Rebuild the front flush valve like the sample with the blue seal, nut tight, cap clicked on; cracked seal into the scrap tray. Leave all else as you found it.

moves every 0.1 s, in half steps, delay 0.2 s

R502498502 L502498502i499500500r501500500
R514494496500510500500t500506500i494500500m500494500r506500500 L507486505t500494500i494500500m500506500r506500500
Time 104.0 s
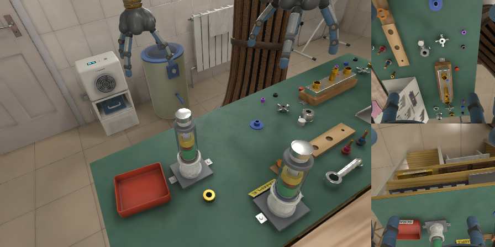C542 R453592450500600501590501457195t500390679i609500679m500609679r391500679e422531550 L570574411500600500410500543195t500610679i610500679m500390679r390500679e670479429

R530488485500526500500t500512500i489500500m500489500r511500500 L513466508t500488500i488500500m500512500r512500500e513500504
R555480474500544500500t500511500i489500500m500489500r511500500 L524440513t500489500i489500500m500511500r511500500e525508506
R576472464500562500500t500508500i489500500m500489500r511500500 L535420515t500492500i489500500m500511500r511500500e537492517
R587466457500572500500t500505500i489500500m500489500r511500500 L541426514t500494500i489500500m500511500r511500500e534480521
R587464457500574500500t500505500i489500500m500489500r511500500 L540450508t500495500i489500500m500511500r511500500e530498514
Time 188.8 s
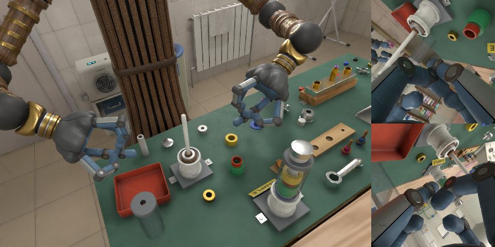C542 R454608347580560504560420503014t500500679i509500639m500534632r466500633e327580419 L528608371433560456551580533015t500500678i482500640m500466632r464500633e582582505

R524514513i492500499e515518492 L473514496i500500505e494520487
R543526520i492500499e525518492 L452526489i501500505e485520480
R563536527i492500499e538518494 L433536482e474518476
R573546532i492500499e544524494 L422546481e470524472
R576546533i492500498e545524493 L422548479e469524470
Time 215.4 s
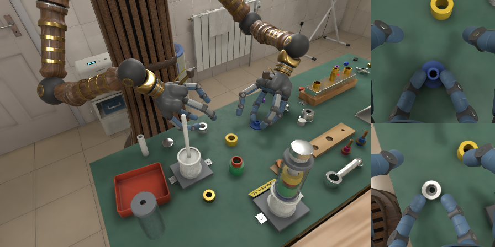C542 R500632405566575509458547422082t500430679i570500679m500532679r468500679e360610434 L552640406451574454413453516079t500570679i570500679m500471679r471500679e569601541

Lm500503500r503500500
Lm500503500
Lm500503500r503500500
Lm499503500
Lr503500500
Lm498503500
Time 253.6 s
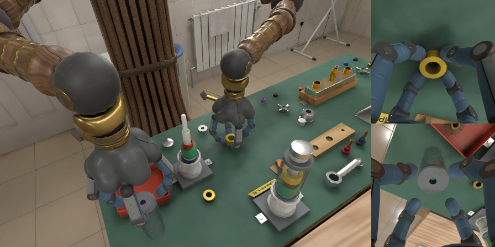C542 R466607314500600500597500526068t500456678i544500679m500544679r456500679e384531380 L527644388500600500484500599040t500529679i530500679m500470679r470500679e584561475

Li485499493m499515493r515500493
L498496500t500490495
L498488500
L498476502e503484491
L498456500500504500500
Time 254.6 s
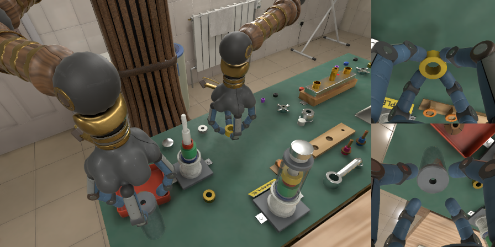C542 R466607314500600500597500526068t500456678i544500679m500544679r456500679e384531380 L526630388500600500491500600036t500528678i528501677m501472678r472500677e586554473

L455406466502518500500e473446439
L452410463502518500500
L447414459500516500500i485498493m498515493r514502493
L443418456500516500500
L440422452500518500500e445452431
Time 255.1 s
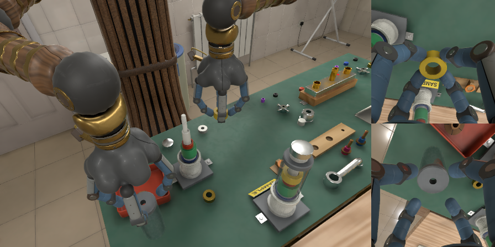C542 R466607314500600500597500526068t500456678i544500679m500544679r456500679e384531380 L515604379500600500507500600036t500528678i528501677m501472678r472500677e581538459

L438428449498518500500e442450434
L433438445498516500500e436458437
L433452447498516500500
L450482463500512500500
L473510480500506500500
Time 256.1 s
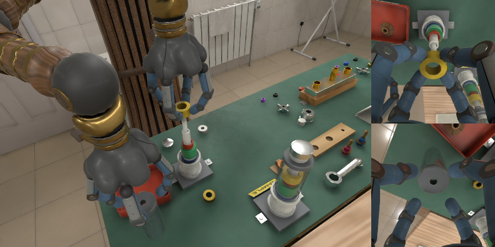C542 R466607314500600500597500526068t500456678i544500679m500544679r456500679e384531380 L491583359500600500529500596036t500528678i528500677m500472678r472500677e559524437

R500516502 L498520502
R500530502 L501532504
R500542502 L503540504e496520499
R501562504 L503544504e498520502
R501574504 L501544504
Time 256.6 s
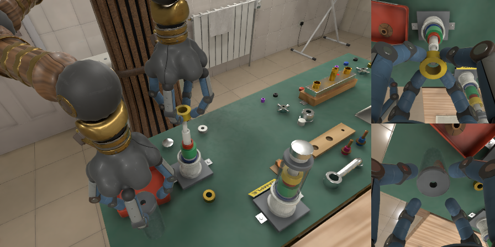C542 R466610314500600500597500526068t500456678i544500679m500544679r456500679e384533381 L491587359500600500529500596036t500528678i528500677m500472678r472500677e560527437

R501564504 L499546504
R498548502 L498546502
R498530502 L500544502
R498520502 L500542502
R501510504 L501534504e494516499
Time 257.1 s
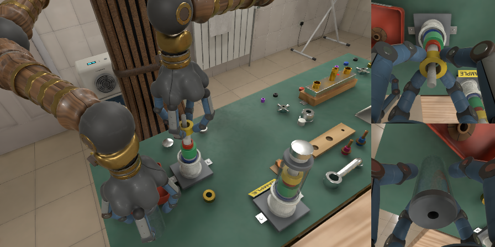C542 R466627314500600501597500526068t500456678i544500679m500544679r456500679e387542383 L491600359500600500529500596036t500528678i528500677m500472678r472500677e560533438

R501506504 L499526504
R501502504 L500516502
L500510502t500490495i486500493r514501494
hold
hold
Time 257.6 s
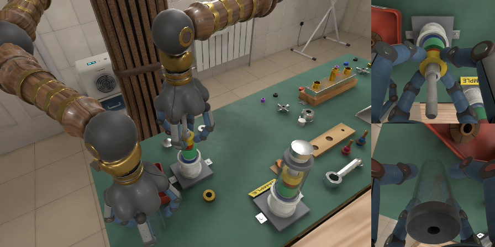C542 R466631314500600500597500526068t500456678i544500679m500544679r456500679e388544383 L491609359500600500529500596036t500528678i528500677m500472678r472500677e559538439

hold
Rt500505501i494500500m500494500r505500500 Lt500495498i493500497m499507497r507501497
Rt500510501r510500500 Lt500499500i499500500m500501500r501500500
R498498502t500505500i494500500m500494500r505500500 Lt500501500i501500500m500499500r499500500
Rt500505500i494500500m500494500r505500500 Lt500502500i501500500m500499500r499500500
Rt500504499i496500499m500496499r503499499 Lt500502499i502500499m500498499r498500499
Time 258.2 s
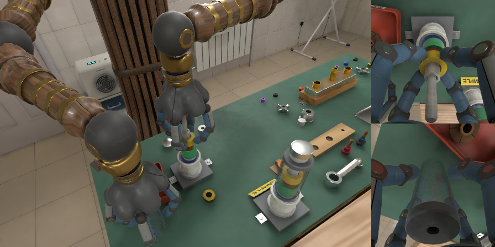C542 R466631314500600500597500526059t500461679i540500679m500540679r460500679e388544383 L491610359500600500529500596037t500528678i528501678m500471678r471500678e559538439

Rt500508497i491500496m500491496r510499496 Lt500502499i502500499m500498499r497500499
Rt500512495i485500493m500484493r517499493 Lt500503500i503500500m500497500r496500500
Rt500513494i484500492m500482492r518499492 Lt500504501i503500501m500497501
R501492504 L498486502i504500501m500497501r497500501
R501482504 L499464504t500502501m500497501
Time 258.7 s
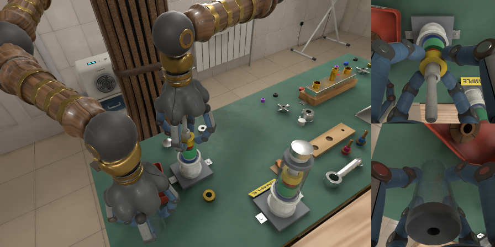C542 R466631314500600500597500526052t500465679i536500678m500536679r464500678e388544383 L491610359500600500529500596044t500532678i531501677m500468677r468500677e559538439

R501464506500498500500i485499494e504480497 L501436504r498500501
R501442508500494500500e499468492 L500410502t500501501i501499501e497452492
R507418517498488500500e495462491 L501400504t500501500e497446490
R515404532500484500500e495460493 L501402504e497452490
R521400543500482500500e497456492 L519424517500498500500e511466504
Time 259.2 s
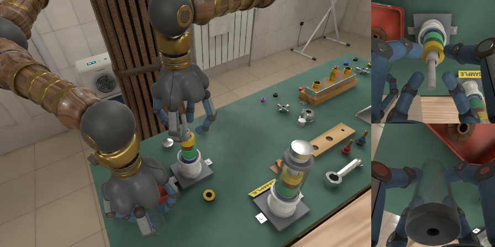C542 R467624315500600500596500528051t500465679i536500678m500536679r464500678e386539382 L491597359500600500529500596051t500535679i535500678m500465679r465500679e560532438

R523400549502480500500e501456494 L548450537500494500500e538480527
R528404554502480500500e507458495 L573476554502492500500e560498548
R533406558500480500500e512460496 L584492562502492500500e565508557
R533408562500480502500e516458498 L587500566500492500500e566510565
R532412564502482502500e520460499 L585506566500492500500e565514571
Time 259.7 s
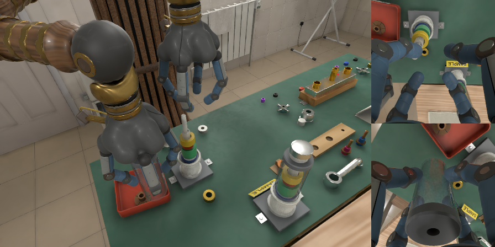C542 R472598326501600499590500544051t500465679i536500678m500536679r465500678e381527380 L500580366500600500525500597051t500536679i536500679m500465679r465500679e569523444

R534414568502482500500e524462498 L584510564502492500500e557518570
R537416569502480500500e526464500 L584512564502492500500e553516573
R537424573502480500500e531466502 L582512563502492500500e550516576
R540432577502480500500e533470503 L584512562502492500500e546514578
R537458573502482500500e533484503 L582510565502492500500e543516583
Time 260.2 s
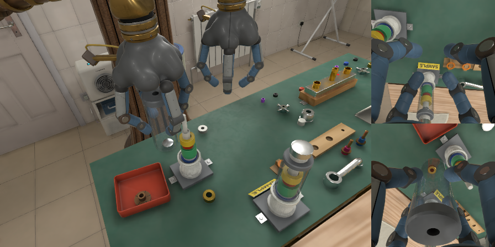C542 R482575343500600499581500559051t500465679i536500678m500536679r465500678e383516379 L524582383500600499518501598051t500536679i536500679m500465679r465500679e588527465

R529498558502486502500e529504502 L582510565502492500500e539514583
R515540536502490500500e518526499 L571508554502492500500e528510569
R504572514e506544499 L553504541502494500500e520508554
R496590501e502554500 L530500526e511504531
R494600499500500500500e502558502 L510498511502498498500e503498508
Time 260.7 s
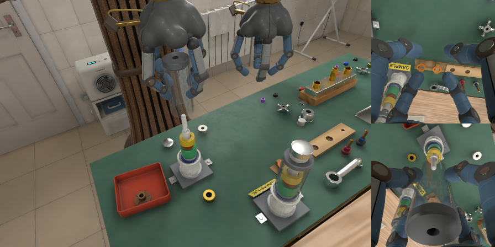C542 R491569359500600499571500570051t500465679i536500678m500536679r465500678e388513380 L547585399499600499510501599051t500536679i536500679m500465679r464500679e600530488

R496594503e505554503
R496574503e505542503
R498550502e505530503
R498532502e507522503
R498518502e502510502
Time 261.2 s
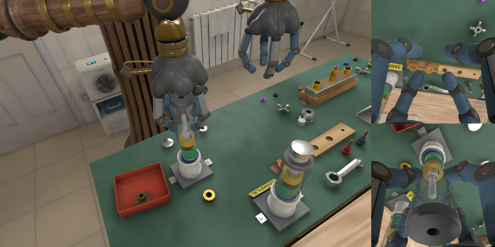C542 R491594359500600500571500571051t500465679i536500678m500536679r465500678e388526380 L552585402500600500509500600051t500536679i536500679m500465679r464500679e602530493

R496510503e504510501
R496504503e504508501
R496500501
hold
hold
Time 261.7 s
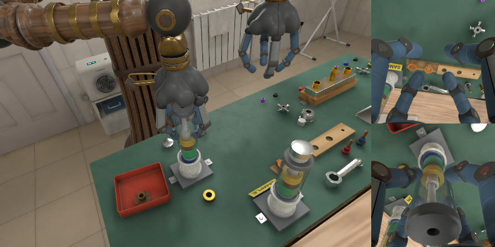C542 R491600359500600500571500571051t500465679i536500678m500536679r465500678e388530380 L552585402500600500509500600051t500536679i536500679m500465679r464500679e602530493

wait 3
L496498501
hold
hold
Ri486499495
hold
R496498501
R494504499
R493510497502500500500
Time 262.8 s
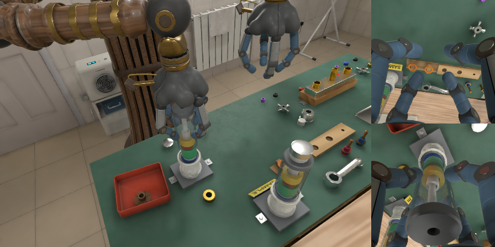C542 R491600359500600500571500571051t500465679i536500678m500536679r465501678e388530380 L552585402500600500509500600051t500536679i536500679m500465679r464500679e601530493

R495516497
R498518500
R499524504
R499528504
R499526504
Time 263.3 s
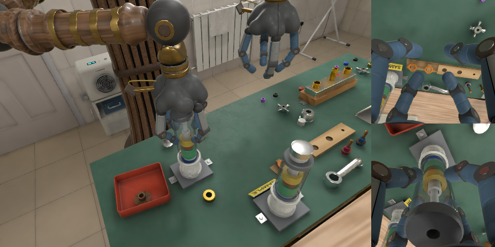C542 R490604359500600501571499571051t500465679i536500678m500536679r465501678e388532381 L552585402500600500509500600051t500536679i536500679m500465679r464500679e601530493

R499520504
R498516502
R498512500e506502501
R498510502
R496510501
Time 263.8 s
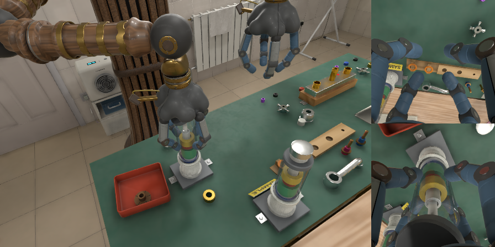C542 R491611359500600501571500571051t500465679i536500678m500536679r465501678e388536381 L552585402500600500509500600051t500536679i536500679m500465679r464500679e601530493

hold
R496510501
hold
R496510501500500498500
hold
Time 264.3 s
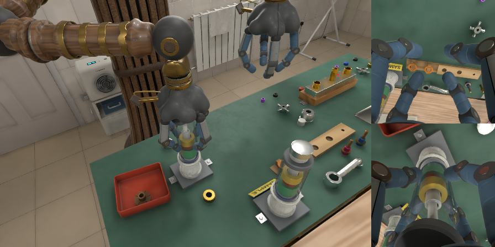C542 R491612359499600500571500571051t500465679i536499678m500535678r465500678e389535381 L552585403500600500509500600051t500536679i536500679m500465679r464500679e601530492

hold
R494504501t500507497i493500497m499492497r508499497
R494500499502500498500t500499500i499500500m500499500r501500500
R491500497i501500500m500501500r499500500
R491500495t500499500i501500500m500501500r499500500
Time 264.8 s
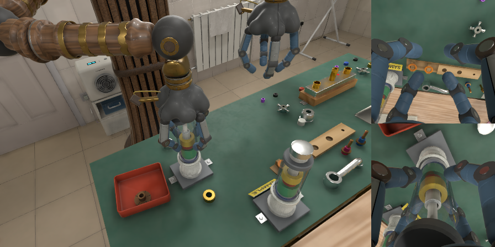C542 R491611359500600500570500571052t500464679i536499678m500536678r464500678e389535381 L552585402500600500509500600051t500536679i536500679m500465679r464500679e601530492

R495500497t500499500i502500500m500502500r498500500
R500500500t500498500i502500500m500502500
R501500504i502500500
R501498506
R499498506t500499500r499500500
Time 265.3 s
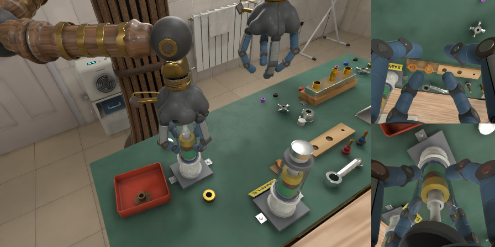C542 R491612358500600500571500571058t500461679i539499679m500539679r462500679e388536381 L552585402500600500509500600051t500536679i536500679m500465679r464500679e601530493

R497498507m500501500r498500500
R495498507
R493498505i500501500
R492498501
R492498499
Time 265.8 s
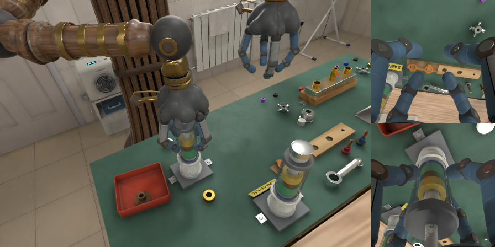C542 R491612360500600500571499571061t500460679i540499679m500540679r460500679e388536381 L552585402500600500509500600051t500536679i536500679m500465679r464500679e601530493

R493498497
R495500497
R497500496
R500498498
R500498502
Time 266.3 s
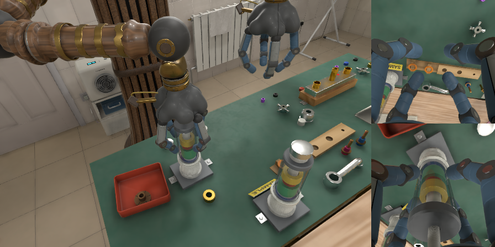C542 R490612359501600501571499571061t500460679i540500679m500540679r460500679e387536381 L552585402500600500509500600051t500536679i536500679m500465679r464500679e601530493

R501498504
R499498504
hold
Rm500501500
Ri501500500
Rt500498499i503500500m500502500r498500500
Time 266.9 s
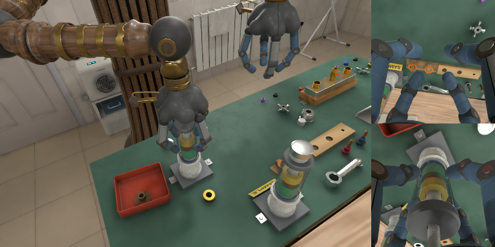C542 R491612359500600500571499571062t500460679i540500679m500541679r460500679e387536381 L552585402500600500509500600051t500536679i536500679m500465679r464500679e601530493

Rt500497499m500503500r497500500
Rm500502500
Rt500499500
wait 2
Rt500501500i497500499m500498499r502500499
Ri499500500m500499500r501500500
R498486502
R498464502i501500501m500501501
R496438501i501500500e505468495
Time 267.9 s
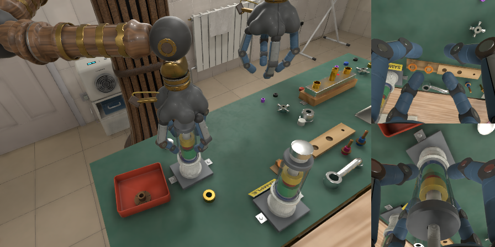C542 R491612359500600500571499571065t500458678i542500678m500542678r458500678e387536381 L552585402500600500509500600051t500536679i536500679m500465679r464500679e601530493

R496412501e503452493
R496398503500498500500t500499500e503444493
R496394503500496500500e507444495
R500410516500488500500
R506440540500474500500
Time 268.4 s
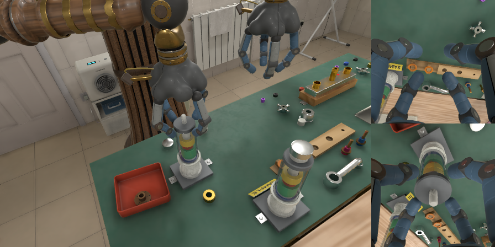C542 R490593359501600500570500571066t500458678i543500679m500543679r458500679e387526380 L552585402500600500509500600051t500536679i536500679m500465679r464500679e602530493

R511480563500460500500
R516518581500454502500
R517548586500450502500e521524503
R516562582500450500500
R513570577502450500500
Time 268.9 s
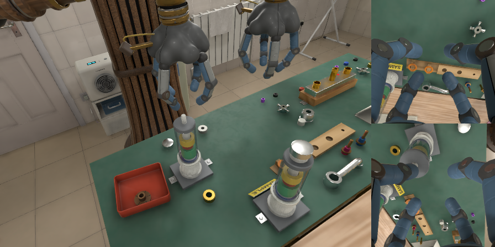C542 R493582371500600500548500588067t500457678i543500679m500543679r458500679e389521380 L552585402500600500509500600051t500536679i536500679m500465679r464500679e602531492

R513576573502450500500
R512576567500450498500e521538507
R511580563500450498500
R511584559500450500500
R510590551500450500500
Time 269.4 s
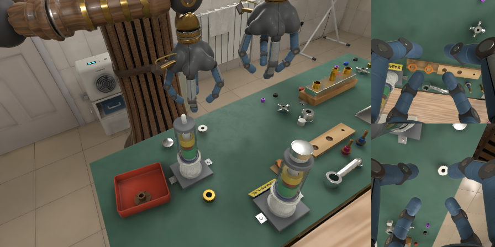C542 R498602391500600500501500600067t500457678i543500679m500543679r458500679e394531381 L552585402500600500509500600051t500536679i536500679m500465679r464500679e601530492

R506592544500452498500e520540511
R503594534500452498500
R502584524500456498500
R500566514500468498500
R499540506500482498500
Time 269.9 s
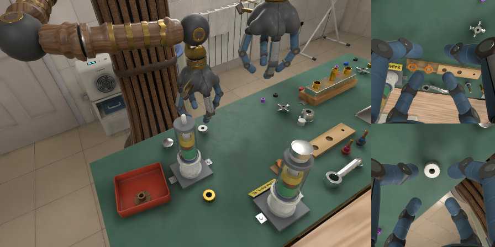C542 R501627404500600500455500589067t500457678i543500679m500543679r458500679e400542384 L552585402500600500509500600051t500536679i536500679m500465679r464500679e601530492

R498516502500492498500
hold
hold
hold
hold
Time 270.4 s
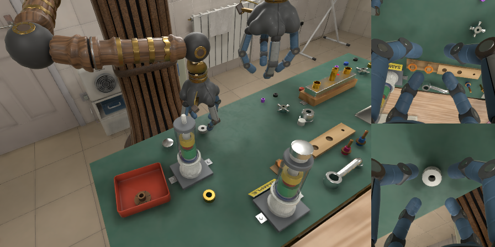C542 R502637406500600500440500580067t500457678i543500679m500543679r458500679e401547385 L552585402500600500509500600051t500536679i536500679m500465679r464500679e601530492

R498504500t500505500i495500500m500494499r505500500
R500512498t500510500i490500500r510500500
R500520498t500509500i494500500m500495500r505500500
R500522498500500502500t500504500i495500500m500496500r505500500
R498520500t500502500i497500500m500496500r503500500
R498516502t500499500i499500500m500499500r501500500
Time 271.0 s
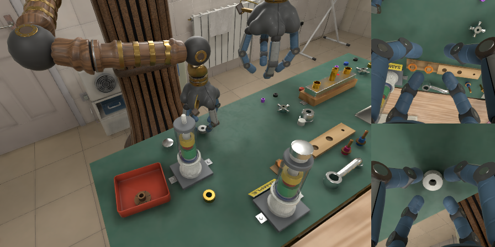C542 R502641405500600500441500580052t500466678i536500679m500538679r464500679e401548386 L552585402500600500509500600051t500536679i536500679m500465679r464500679e601530492

R498512502t500504499i495500498m500495498r505500498
R498508502t500501500i499500500m500498500r501500500e504500501
Rt500502500i496500499m500497499r504500499
Rt500505498i490500497m500491497r510500497
Rt500500501i499500500m500499500r501500500
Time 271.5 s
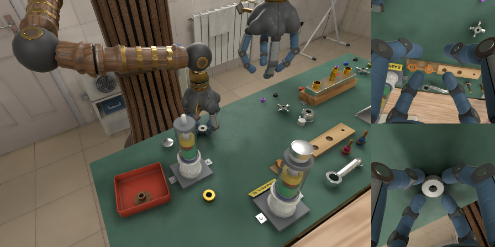C542 R502645405499600500441500580045t500468678i532500678m500533678r468500678e402550387 L552585402500600500509500600051t500536679i536500679m500465679r464500679e601530492

Rt500498501i504500502m500502502r496500502
Ri506500502
Rt500502500i499500501m500500501r501500501
Rt500505500i496500500m500496500r505500500
Ri495500500m500495500
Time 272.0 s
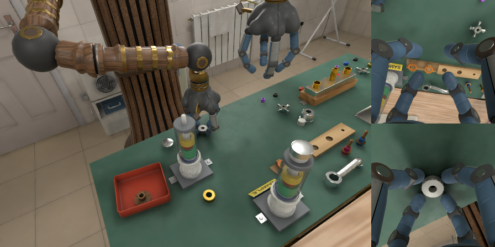C542 R502645405500600500441500580044t500468679i531500679m500532679r469500679e402550387 L552585402500600500509500600051t500536679i536500679m500465679r464500679e601530492

Rt500505500i495500500m500495500r505500500
Rt500504500i496500500m500495500r504500500
Rt500502499i496500498m500496498r504500498
Rt500507496i489500494m500489494r512500494
Rt500512493i481500490m500482490r519500490
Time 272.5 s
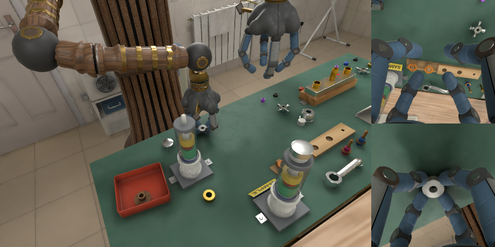C542 R502645405500600500441500580031t500475679i525500679m500526679r475500679e402550387 L552585402500600500509500600051t500536679i536500679m500465679r464500679e601530492

Rt500514493i480500489m500481490r521500489
R496490501r520500489
R496478501
R498460498500496498500
R497444494500492500500
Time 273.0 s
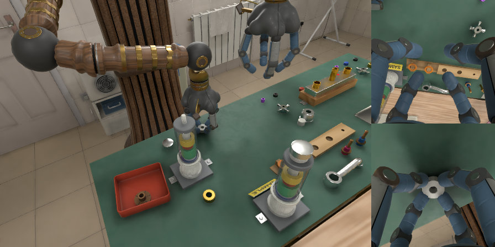C542 R502643405499600500441500580027t500477678i524500678m500524677r477500678e402550387 L552585402500600500509500600051t500536679i536500679m500465679r464500679e601530492

R493424483500486500500
R490410471500480500500e487444484
R488406459500478500500e485440484
R487408455500478500500e484442486
R485412452500478500500
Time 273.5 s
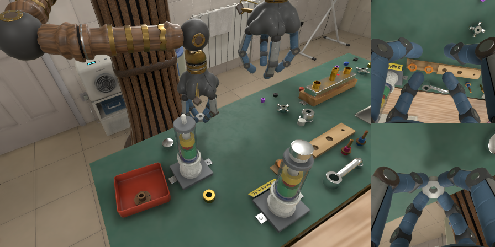C542 R501624400500600500431500572027t500477678i524500678m500524677r477500678e399540383 L552585402500600500509500600051t500536679i536500679m500465679r464500679e601530492

R484412448500478500500
R484414444500478500500
R483416442500478500500e485450494
R483420438500478502500e485452496
R483422438500478500500e490456498
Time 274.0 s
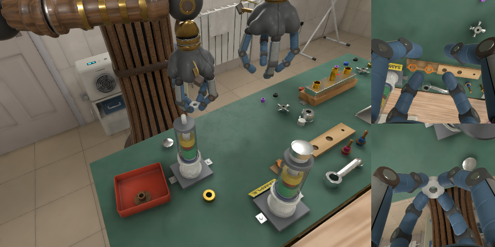C542 R497600386501600500417500556027t500477678i524500678m500524677r477500678e393525380 L552585402500600500509500600051t500536679i536500679m500465679r464500679e601530492

R480426434500480500500
R479432428498480500500
R479452428498480500500
R482476434500482500500
R488510459500488500500
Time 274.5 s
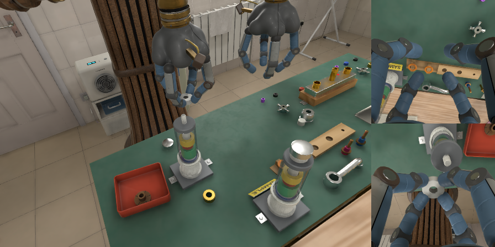C542 R493581367500600500407500538027t500477678i524500678m500524677r477500678e388513380 L552585402500600500509500600051t500536679i536500679m500465679r464500679e601530493

R493530483498492500500e504516499
R495524497e504506501
hold
hold
hold
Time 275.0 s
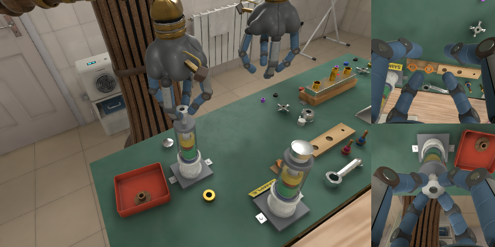C542 R491584359500600500404500529027t500477678i524500678m500524677r477500678e387514380 L552585402500600500509500600051t500536679i536500679m500465679r464500679e601530493

R498506502r520498489
R500512502
R500518500
R498522500
R496520503
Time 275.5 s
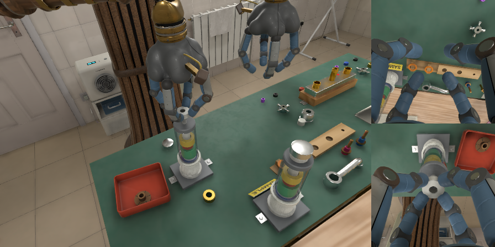C542 R491585359500600500404500530027t500477678i524500678m500523677r477500678e388515380 L552585402500600500509500600051t500536679i536500679m500465679r464500679e601530493

R496516503
R496512503
R496506503
R498502500
hold
